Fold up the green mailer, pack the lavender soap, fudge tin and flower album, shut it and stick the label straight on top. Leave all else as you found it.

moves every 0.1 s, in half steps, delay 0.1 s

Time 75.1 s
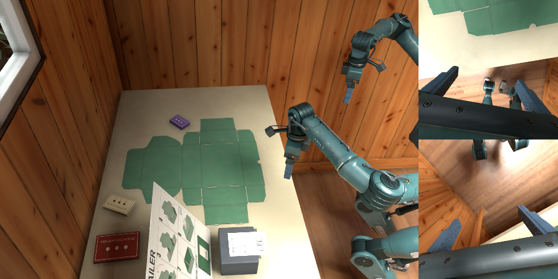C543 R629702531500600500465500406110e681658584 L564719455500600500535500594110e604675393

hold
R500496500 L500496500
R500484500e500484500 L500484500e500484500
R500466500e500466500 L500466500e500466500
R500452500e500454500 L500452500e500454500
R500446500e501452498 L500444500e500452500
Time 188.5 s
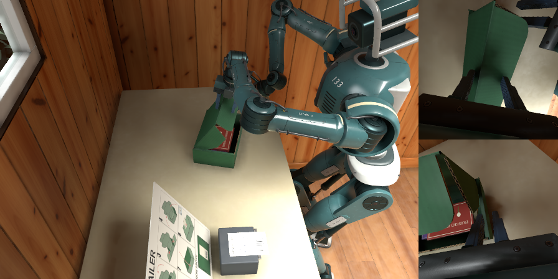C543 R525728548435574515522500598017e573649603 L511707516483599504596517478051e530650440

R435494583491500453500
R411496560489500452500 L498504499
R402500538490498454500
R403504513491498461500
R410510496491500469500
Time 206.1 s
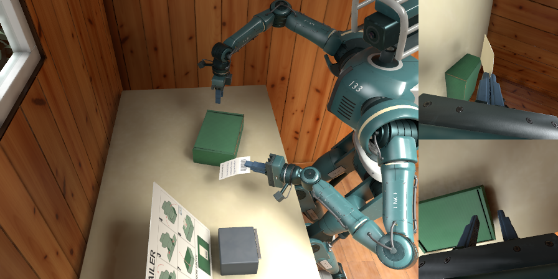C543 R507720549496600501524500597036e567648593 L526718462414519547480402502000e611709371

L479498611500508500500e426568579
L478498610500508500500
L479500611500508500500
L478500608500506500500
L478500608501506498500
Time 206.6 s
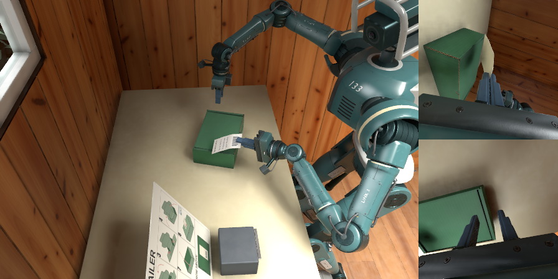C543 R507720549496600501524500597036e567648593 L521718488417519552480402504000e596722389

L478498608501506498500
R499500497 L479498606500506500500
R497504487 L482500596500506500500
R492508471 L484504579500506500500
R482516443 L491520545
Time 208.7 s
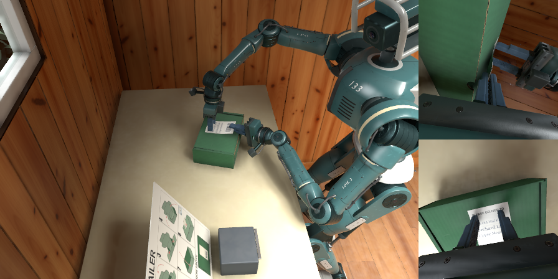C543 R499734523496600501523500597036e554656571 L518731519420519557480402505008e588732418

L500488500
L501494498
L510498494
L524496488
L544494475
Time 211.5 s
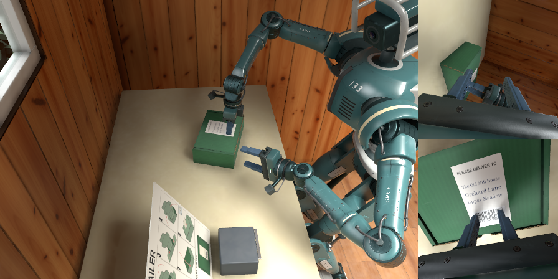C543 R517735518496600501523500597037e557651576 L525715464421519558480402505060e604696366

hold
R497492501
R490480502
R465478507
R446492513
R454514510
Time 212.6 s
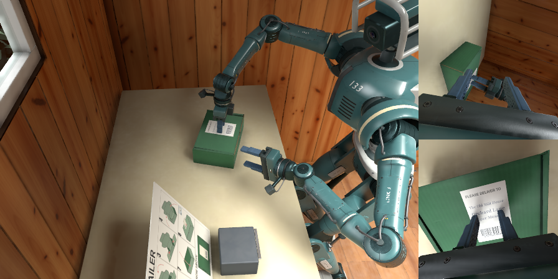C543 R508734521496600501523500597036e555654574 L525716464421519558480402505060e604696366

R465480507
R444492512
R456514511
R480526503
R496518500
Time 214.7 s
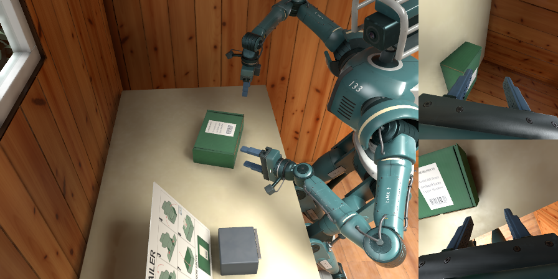C543 R535711552496600500523501597060e585643609 L525715464421519558480402505060e604697366

hold
hold
hold
hold
hold
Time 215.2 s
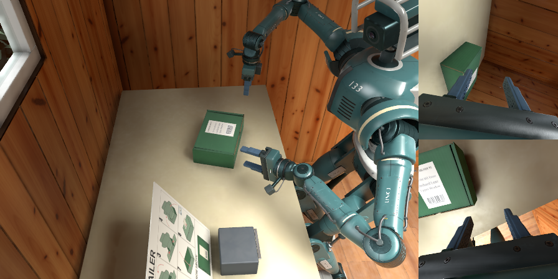C543 R536711553496600500523500597060e585643609 L525716464421519558480402505060e604697366

hold
hold
hold
hold
hold
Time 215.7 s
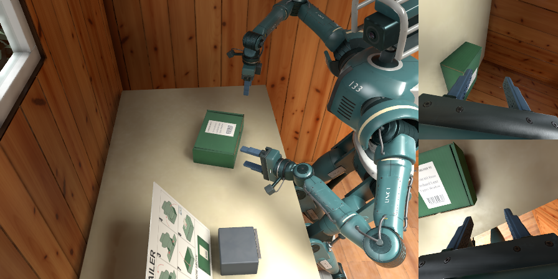C543 R536711553496600500523500597060e585643609 L525716464421519558480402505060e604697366

done
